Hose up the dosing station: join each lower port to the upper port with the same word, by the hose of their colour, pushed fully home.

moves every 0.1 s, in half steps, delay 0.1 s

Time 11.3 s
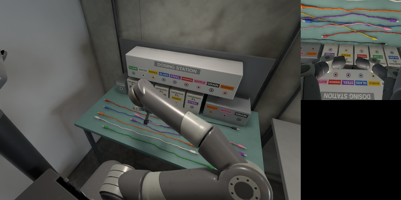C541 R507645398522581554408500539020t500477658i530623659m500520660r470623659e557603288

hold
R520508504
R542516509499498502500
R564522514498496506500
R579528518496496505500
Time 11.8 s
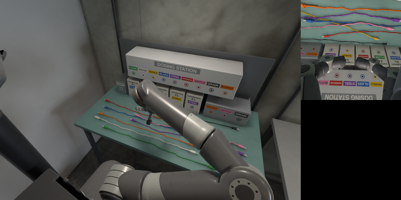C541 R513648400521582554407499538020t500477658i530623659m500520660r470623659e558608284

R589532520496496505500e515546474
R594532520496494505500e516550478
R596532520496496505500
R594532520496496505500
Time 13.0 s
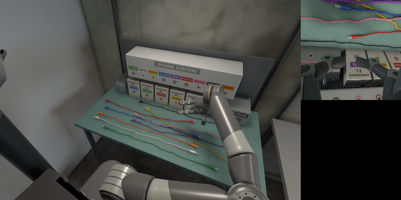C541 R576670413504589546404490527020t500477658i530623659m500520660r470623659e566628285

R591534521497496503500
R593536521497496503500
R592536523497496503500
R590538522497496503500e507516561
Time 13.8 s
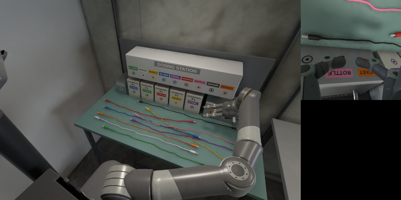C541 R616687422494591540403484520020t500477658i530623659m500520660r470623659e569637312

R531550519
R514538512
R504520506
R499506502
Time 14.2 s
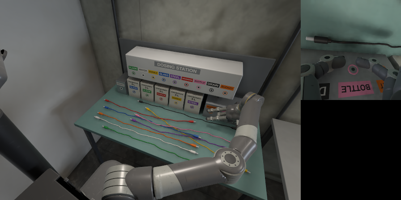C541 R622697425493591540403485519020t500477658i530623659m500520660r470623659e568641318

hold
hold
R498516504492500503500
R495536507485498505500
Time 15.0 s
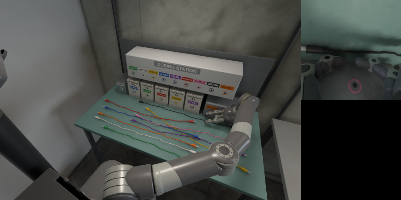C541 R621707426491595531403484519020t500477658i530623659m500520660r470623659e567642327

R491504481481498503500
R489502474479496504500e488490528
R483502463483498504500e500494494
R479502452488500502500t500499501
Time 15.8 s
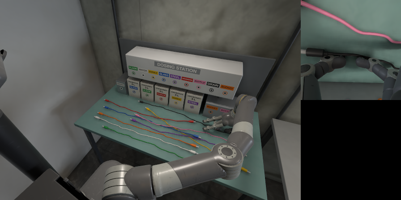C541 R613707409487598513403485519019t500478657i530623659m500520660r470623659e568636315

R482488460e505496457
R490476476
R496462490499502502500
R500456496500508500500
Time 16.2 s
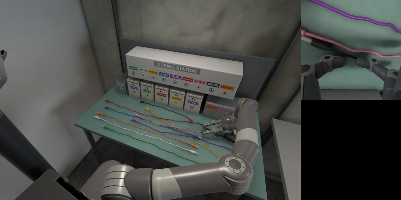C541 R610705401487598512403485520020t500477658i530623659m500520660r470623659e569635308

R502468496501516498500
R502484494501522498500
R503494493503530499500
R503496493503534497500e502508468
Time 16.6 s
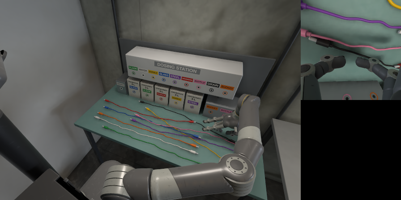C541 R610698400490598515407485533020t500477658i530623659m500520660r470623659e568631304

R504494491504536495500e503512467
R503494493504536495500
R503494493504536495500
R503494493502536494500
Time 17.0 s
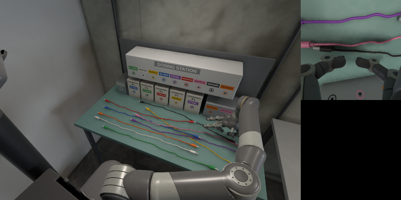C541 R611697399498598519419487557020t500477658i530623659m500520660r470623659e568632297

R501494492502536494500
R504494491502536496500e498506478
R504494491502536496500
R503498493502536494500
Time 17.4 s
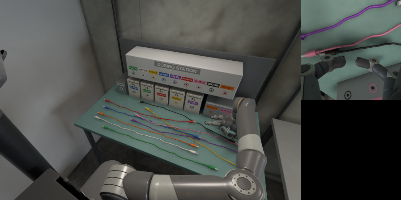C541 R612695397507598520438489578020t500477658i530623659m500520660r470623659e568632292

R502496494500534494500
R504496495500532496500
R505500498500532496500
R505502498500532496500e500500504
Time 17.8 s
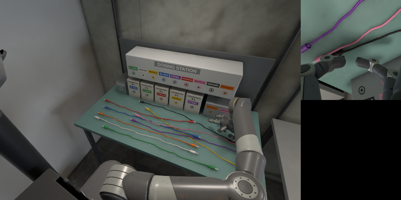C541 R613695395516597518460490591020t500477658i530623659m500520660r470623659e567630291

R504502500500530496500
R504502502498528495500
R506502500498528495500
R506502500500530496500e501498513
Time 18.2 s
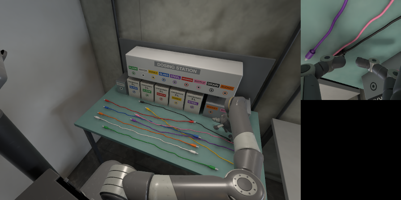C541 R615695395523597512482492598020t500477658i530623659m500520660r470623659e567629294

R506502500500530496500
R504502502498528495500
R504502500497528497500
R507502499497530497500e500494526
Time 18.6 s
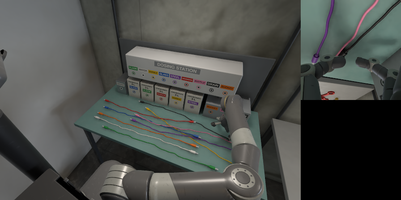C541 R616696395529596505505493600020t500477658i530623659m500520660r470623659e567627298

R506502500497530497500
R504502502495530496500
R504502502495528496500
R506502500498526495500e500500526
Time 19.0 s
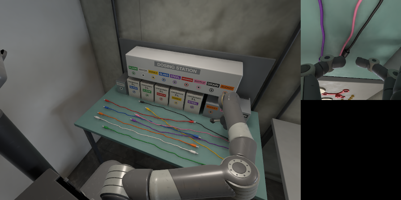C541 R617696395531595497526495597020t500477658i530623659m500520660r470623659e567626303

R504502500499522497500
R503500499498516499500
R502498501499508497500
R500500500
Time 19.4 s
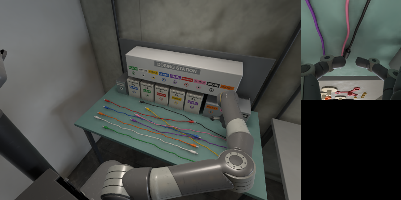C541 R619697395532594490542496591020t500477658i530623659m500520660r470623659e567626308

R499500497500500500500
hold
R499500502500502500500
R500508500500508500500
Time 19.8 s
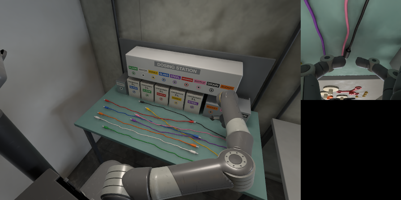C541 R618697395532594490543495590020t500477658i530623659m500520660r470623659e567626308

R501516498500512500500
R499520497500516500500
R499522497499520502500
R499522497499520502500e502516516
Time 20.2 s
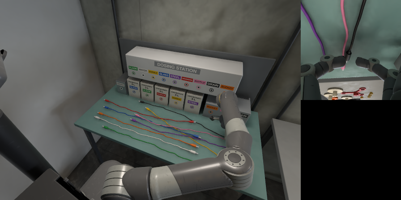C541 R618700394531594486552495585020t500477658i530623659m500520660r470623659e567627311

R500524500498516499500e502520512
R502524501
R501524503500502500500
R498520506
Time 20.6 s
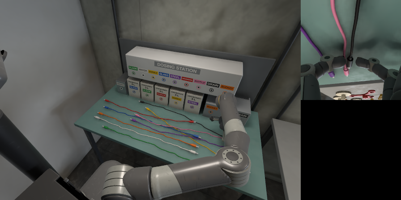C541 R619705394529594483560496580020t500477658i530623659m500520660r470623659e568631313

R495514507
R495512507500500500500
Rt500500501
hold
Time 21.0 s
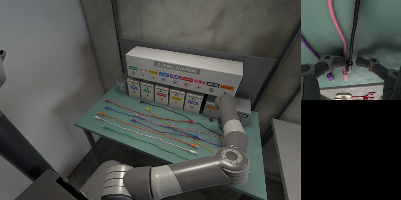C541 R618707395529594483561496579019t500478657i530623659m500520660r470623659e568632314

Rt500499502
Rt500498502i500502498m500496500r500502498
Rm500495500
Rm500495500
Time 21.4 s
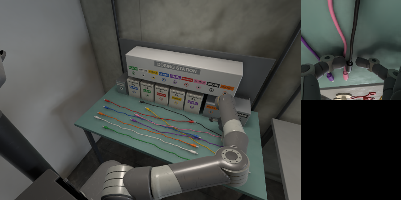C541 R618707395529594483561496580018t500478656i530623659m500520660r470623659e568632314

Rm500495500
Rm500495500
Rm500495500
Rm500495500
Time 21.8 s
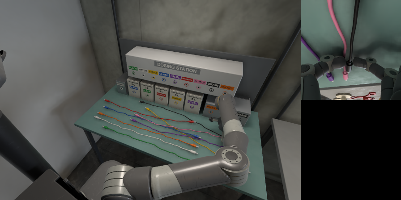C541 R618707395529594483560496580012t500478656i530622659m500513660r470622659e568632314

Rm500495500
Rm500495500
Rm500495500
Rm500495500
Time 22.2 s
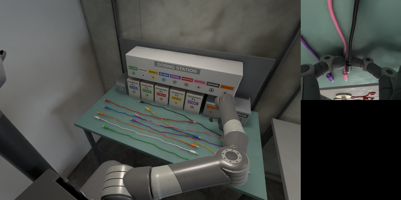C541 R618707395529594483560496580006t500478656i530622659m500507660r470622659e568632314

Rt500505500i500501499m500493496r500501499
Rt500513496i500498502m500483488r500498502
Rt500520491i500494505m500474479r500495504
Rt500522489i500491507m500471475r500492506
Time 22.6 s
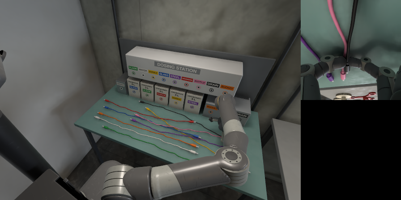C541 R618707395529594483560496580002t500479656i530621660m500504660r470620661e568632314

Ri500490507m500470475r500492506
R499508502t500522487i500491507r500495504
R498490499t500522487i500492506m500469474r500498501
R498472499t500522487i500493505m500468473
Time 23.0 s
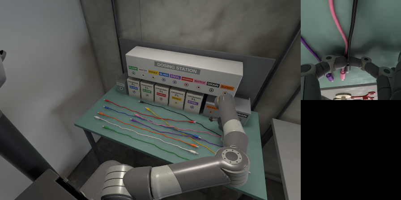C541 R618706395529594484560495579001t500481658i530615665m500505661r470609670e568631313

R498460499e495478507
R500458500t500523486i500497502r500496502e495480502
R501474498i500496502r500494503
Rr500494504
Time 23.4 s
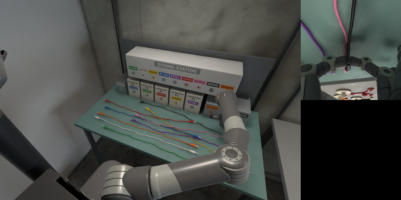C541 R618698395529594483560496580000t500482659i530608670m500505662r470606671e567627314

Ri500497502m500467471r500494503
Ri500495502r500495503
R500498500r500498501
R502486501500496500500i500497501r500498501
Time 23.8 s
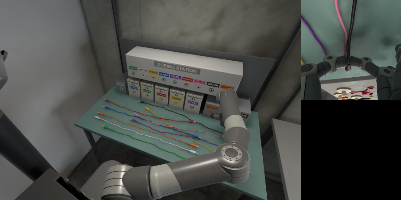C541 R618698395529594483560496580000t500482659i530602673m500505662r470599675e567627314

R502476501500492500500i500495502r500499500
R503478499500484500500i500494503
R504488500500476500500r500499500
R507492499500470500500i500497501r500497501
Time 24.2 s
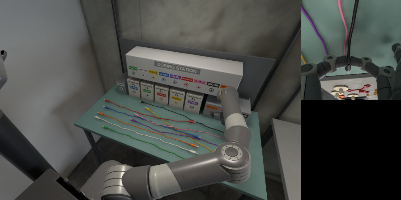C541 R618694395530594485555496584000t500482659i530597675m500505662r470598675e566624312

R507490499502466501500e504504469
R507490499502464501500e505508467
R509494499500462500500
R509494499500464500500
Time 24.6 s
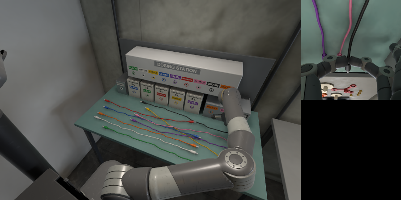C541 R620692395533594494528496596000t500482659i530594676m500505662r470595676e567624305

R507492499502464501500
R509492499502464501500
R509494499500464500500e502510475
R508494501500464500500
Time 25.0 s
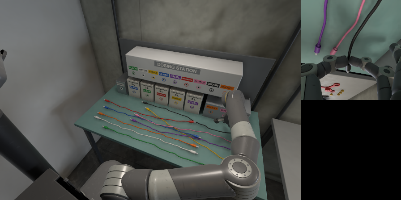C541 R622691395533594503504496600000t500482659i530594676m500505662r470595676e566624300

R509494499502464501500
R509494499502464501500
R509494499500464500500
R509494499500464500500e501510483
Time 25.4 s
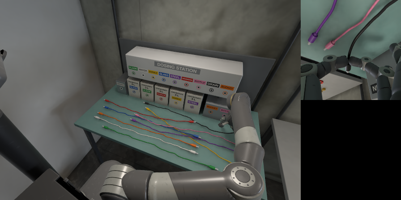C541 R624689396530594513472495596000t500482659i530594676m500506662r470595676e566626294

R509494499502464501500e502516484
R509496499502464501500e502514486
R511496500500464500500e501510492
R510496502500464500500
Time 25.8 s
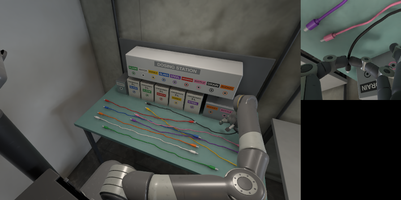C541 R626688396525594522447495584000t500482659i530594676m500506662r470595676e567628292

R507496503500462500500
R510496502500462500500
R510496502502464501500
R509498504502464501500e504514506
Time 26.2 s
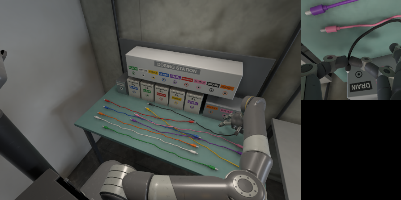C541 R628687396518594528425495565000t500482659i530594676m500505662r470595676e567629292

R511498505500464500500e504514512
R512502507501466498500
R512504512500468500500
R515514521500474500500
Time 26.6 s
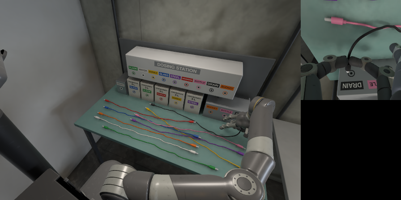C541 R630687398510594532410495543000t500482659i530594676m500505662r470595676e568631296

R517524533500482500500
R515528537500490500500
R515524532501496498500
R508514518
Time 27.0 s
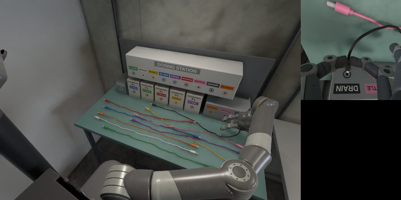C541 R634692405505594533405494531000t500482659i530594676m500505662r470595676e569635306

hold
R501498498
hold
R500500500
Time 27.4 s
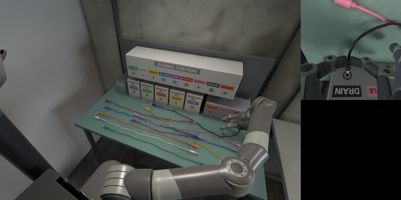C541 R635693406506594533405495531000t500482659i530594676m500505662r470595676e569635307

R499498502498498499500
R504492510496498500500
R509488519495498502500
R509494521
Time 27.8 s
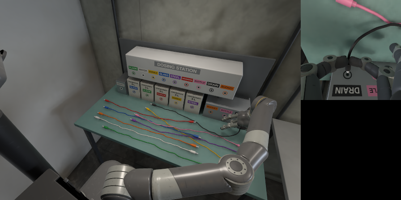C541 R635692407505595531405495530000t500482659i530594676m500505662r470595676e568633312

R506502518497500501500
R505508515e496512524
R502508516
R499504513
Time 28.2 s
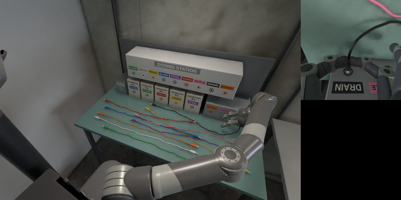C541 R637693411504595530405494530000t500482659i530594676m500505662r470595676e568635318

R495498513501500498500
R496496516
hold
R499498508
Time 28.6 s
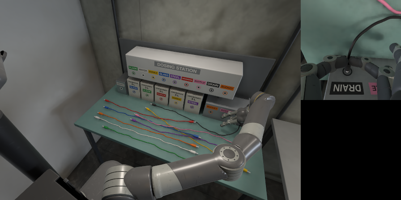C541 R637693413505595530405495531000t500482660i530594676m500505662r470595676e567635319

hold
hold
R496498500
R492498494
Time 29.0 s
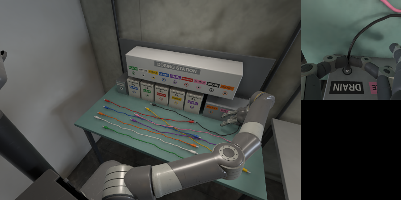C541 R637693413505595530405495531000t500482660i530594676m500505662r470595676e567635319

R490498487
R489498485
R490500478
R490500476t500524482m500468472r500499500
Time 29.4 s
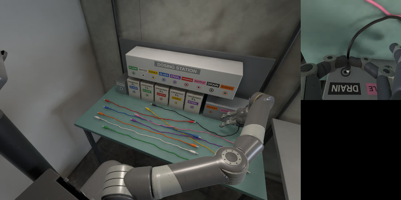C541 R634693410505595530405495530000t500481661i530594676m500504661r470595676e568634313

R494498482
Rt500521485m500473477
hold
hold
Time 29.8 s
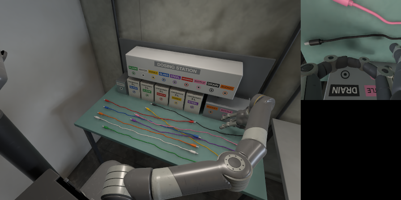C541 R633693407505595530405495530000t500484658i530594676m500500658r470594676e568633310

Rt500520487i500501500m500479481r500501500
Ri500502500r500502500
Ri500502499
Rt500516489i500494502m500481484r500493503
R502500501500502500500t500514490i500493503m500483486
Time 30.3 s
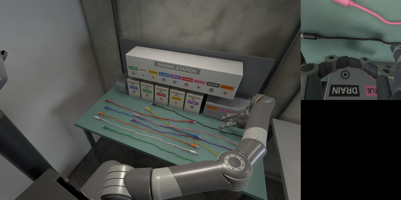C541 R634693407504595530405495530000t500485658i530595676m500502658r470595676e568633310

R508498497500508500500t500505494i500503499m500495493r500503499
R515496489500516500500t500487501i500517491m500518503r500517491
R525494482503524499500t500474503i500521488m500535506r500530482e504506486
R533492479503530499500t500474504i500522487m500535507
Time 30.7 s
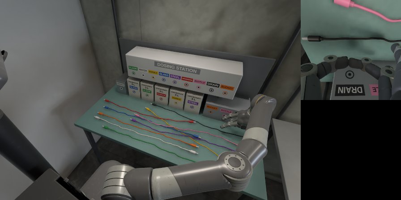C541 R637692405508595530409495541016t500477658i530605671m500516660r470607670e568634309

R536494476501536498500t500482503i500520486r500517488
R536492476502536496500t500492501m500509501r500508493
R534494475502532496500
R531498478501526498500
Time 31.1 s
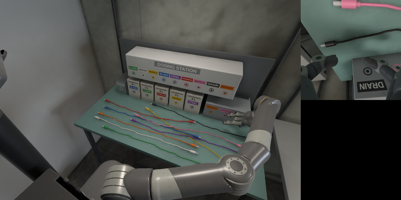C541 R645691400517595528423495563056t500460660i530623658m500538663r470623658e568633306

R519504486501518498500t500501500m500499500
R509512493501510498500t500501500
R503526497e504520495
R501534498m500499500e506526496
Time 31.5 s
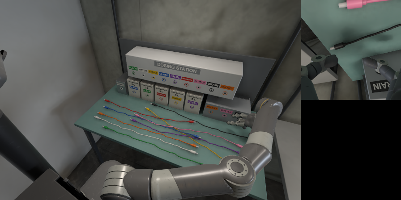C541 R648694397520594526429496570054t500460661i530624658m500538663r470624657e569634306

R500524500t500501500m500499500
hold
hold
R500516500
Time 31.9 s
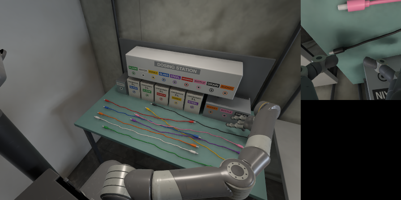C541 R648697398521594527429496570053t500461661i530624658m500537663r470624657e569636305

R500532500500502500500
R497540501
R497538501500502500500
R500532500
